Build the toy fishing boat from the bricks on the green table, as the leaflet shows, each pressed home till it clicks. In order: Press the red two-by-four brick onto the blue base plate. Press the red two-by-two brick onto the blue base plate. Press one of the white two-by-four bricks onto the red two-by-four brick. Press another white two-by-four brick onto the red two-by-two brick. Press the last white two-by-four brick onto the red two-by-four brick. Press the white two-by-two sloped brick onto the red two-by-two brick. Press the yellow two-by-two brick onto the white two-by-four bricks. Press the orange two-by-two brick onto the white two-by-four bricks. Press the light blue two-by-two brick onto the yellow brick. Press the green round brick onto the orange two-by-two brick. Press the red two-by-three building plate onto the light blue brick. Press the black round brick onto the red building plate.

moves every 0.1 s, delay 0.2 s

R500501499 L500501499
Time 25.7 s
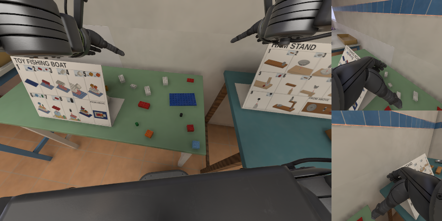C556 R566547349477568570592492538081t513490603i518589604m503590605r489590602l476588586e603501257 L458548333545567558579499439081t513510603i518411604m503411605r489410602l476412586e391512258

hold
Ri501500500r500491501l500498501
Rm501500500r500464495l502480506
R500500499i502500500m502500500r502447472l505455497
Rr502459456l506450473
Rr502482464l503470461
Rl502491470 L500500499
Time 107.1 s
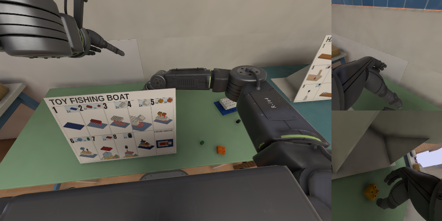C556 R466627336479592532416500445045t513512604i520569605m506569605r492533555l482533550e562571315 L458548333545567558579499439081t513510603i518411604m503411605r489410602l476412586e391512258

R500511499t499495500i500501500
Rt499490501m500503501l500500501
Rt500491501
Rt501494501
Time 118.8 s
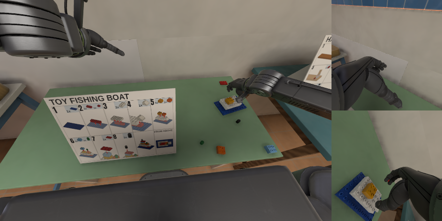C556 R587611345536593512467501594052t513507604i520571605m505571605r492534555l482533549e626558260 L458548333545567558579499439081t513510603i518411604m503411605r489410602l476412586e391512258

B467517501
R498497496 B456521501
Rl500499501 B450525502
B448525502
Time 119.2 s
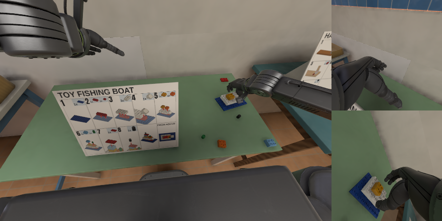C556 R587612344536593512467501594052t513507604i520571605m505571605r492533556l482533549e627558262 L458548332545567558579499439081t513510603i518411604m503411605r489410602l476412586e392511260

B452524501
B460519501
B472514501
B486507501
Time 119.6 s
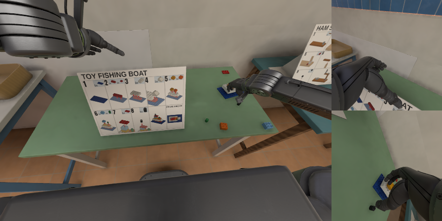C556 R587611345536592512467500594052t513507604i520571605m505571605r492533556l482532550e627558263 L458548333545567559579499439081t513510603i518411604m503411605r489410602l476412586e392512261

hold
hold
hold
hold
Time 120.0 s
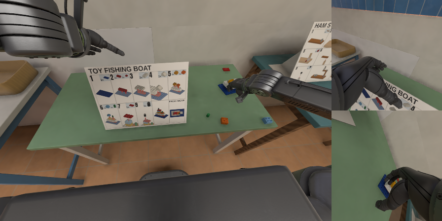C556 R587611345536592512467501594052t513507604i520571605m505571605r492533556l482532550e626558260 L458548333545567559579499439081t513510603i518411604m503411605r489410602l476412586e391512258

hold
hold
hold
R498502494500495500500
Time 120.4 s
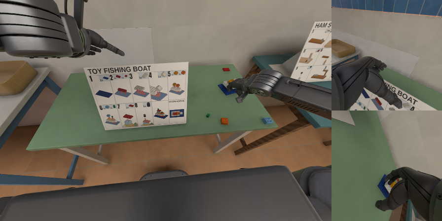C556 R587611345536593512467501594052t513507604i520571605m505571605r492533556l482532550e626558260 L458548333545567558579499439081t513510603i518411604m503411605r489410602l476412586e391512258

R496503489500490500500
R495504483500484500500
R494504480500480501500
R493504478500477501500
